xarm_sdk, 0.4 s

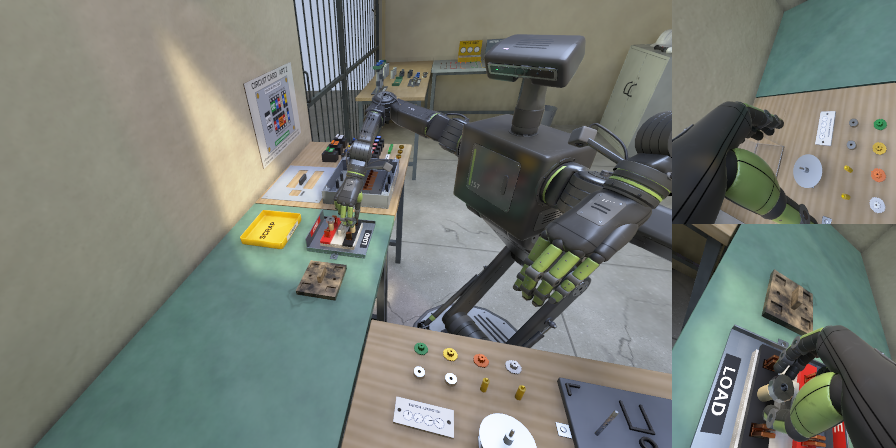R 418 -227 930, 1 0 -100, 78 63 0, 36, tips 15 21 124, 24 72 125, 6 72 125, -10 41 65, -21 40 59. L 336 372 1172, 0 0 -100, -100 0 0, 96, tips 15 12 123, 21 -106 124, 4 -106 125, -13 -107 122, -28 -104 102. Base. Camera 739 587 1537, -25 -78 -58, -93 36 -8
right.set_servo_cartesian([418.2, -227.3, 930.3, 179.8, 0.2, 128.8])
right.set_gripper_position(316)
right.move_thumb(14.8, 21.4, 124.2)
right.move_index(23.5, 72.1, 125.2)
right.move_middle(6.1, 72.1, 125.5)
right.move_ring(-10.2, 40.8, 65.1)
right.move_little(-21.3, 39.9, 58.6)
left.set_servo_cartesian([336.3, 371.7, 1171.8, 179.9, -0.1, -90.0])
left.set_gripper_position(850)
left.move_thumb(15.1, 12.0, 123.1)
left.move_index(21.1, -105.7, 124.2)
left.move_middle(4.0, -106.2, 125.3)
left.move_ring(-12.5, -106.9, 121.5)
left.move_little(-28.1, -104.4, 102.2)
base.move(0.0, 0.0, 0.0)

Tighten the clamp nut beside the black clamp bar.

right.set_servo_cartesian([419.1, -230.8, 929.7, 179.9, 0.6, 161.9])
right.set_gripper_position(319)
right.move_thumb(15.0, 21.2, 124.3)
right.move_index(23.6, 72.5, 125.2)
right.move_middle(6.1, 71.9, 125.5)
right.move_ring(-10.2, 39.8, 65.8)
right.move_little(-21.4, 38.8, 59.3)
